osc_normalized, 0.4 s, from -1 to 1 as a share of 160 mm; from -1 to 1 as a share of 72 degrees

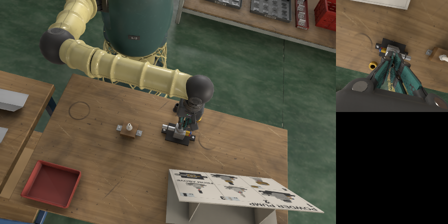R 727 219 128, 0 0 -100, -21 -98 0, 6. Base. Camera 1119 47 964, -45 12 -88, -1 99 14

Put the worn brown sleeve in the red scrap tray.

[0.074, -0.156, 0.245, 0.002, 0.002, 0.023, 1.00, 0.000, 0.000, 0.000]
